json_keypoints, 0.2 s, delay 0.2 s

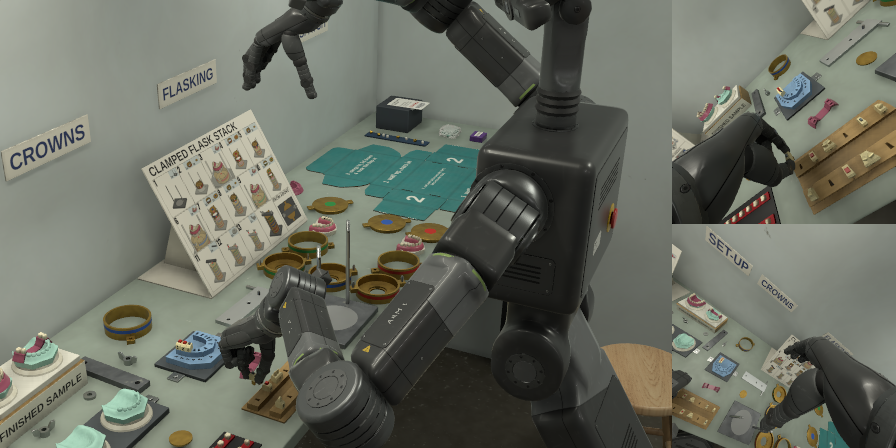R 430 74 511, 0 -1 -100, 100 0 0, 96, tips 15 -12 123, 21 106 124, 4 106 125, -13 107 122, -28 104 102. L 399 246 63, 0 1 -100, -100 9 0, 3, tips 15 -33 124, 16 -58 125, 7 -44 65, -10 -41 57, -21 -40 52. Base. Camera -288 1313 944, 40 -81 -43, -90 -44 0
{"right": {"points": [430.3, 74.3, 630.8, 372.2, 73.7, 510.8, 488.2, 73.6, 510.7], "thumb": [14.9, -12.0, 123.1], "index": [21.1, 105.6, 124.2], "middle": [3.9, 106.3, 125.3], "ring": [-12.6, 106.7, 121.6], "little": [-28.2, 104.3, 102.2]}, "left": {"points": [398.9, 245.4, 182.6, 387.5, 247.3, 62.6, 410.3, 245.4, 62.6], "thumb": [14.9, -32.8, 124.0], "index": [15.9, -57.8, 125.4], "middle": [6.6, -43.7, 65.0], "ring": [-10.1, -40.9, 57.3], "little": [-21.2, -40.1, 52.1]}, "base": [0.0, 0.0, 0.000]}

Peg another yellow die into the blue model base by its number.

{"right": {"points": [431.6, 74.2, 630.4, 373.5, 73.6, 510.5, 489.5, 73.4, 510.3]}, "left": {"points": [482.1, 212.1, 206.1, 477.6, 223.7, 86.3, 492.9, 209.9, 86.2], "thumb": [15.9, -43.4, 120.8], "index": [17.6, -47.6, 122.1], "middle": [6.5, -44.2, 62.9], "ring": [-10.3, -41.6, 56.5], "little": [-21.3, -41.2, 51.0]}, "base": [-0.1, 0.0, 0.000]}
